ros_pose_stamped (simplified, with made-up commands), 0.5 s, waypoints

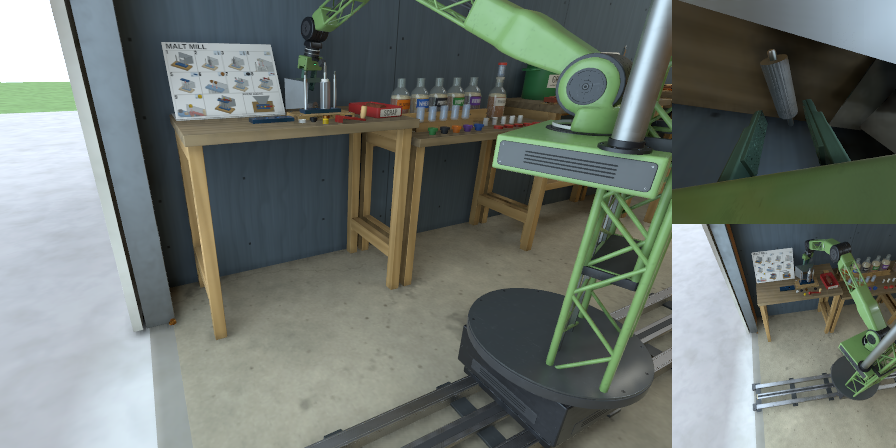R 1158 -31 885, 18 4 -98, -17 99 1, 48. Base. Camera -192 1126 1018, 65 -65 -40, -70 -71 1
pose: {position: {x: 1.1580, y: -0.0307, z: 0.8853}, orientation: {x: -0.083, y: 0.992, z: 0.013, w: 0.094}}
gripper: {position: 0.0476}
base: {forward: 0.0000, left: 0.0000, turn_left: 0.000}

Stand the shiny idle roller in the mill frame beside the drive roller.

pose: {position: {x: 1.1656, y: -0.0314, z: 0.8113}, orientation: {x: -0.072, y: 0.992, z: 0.009, w: 0.106}}
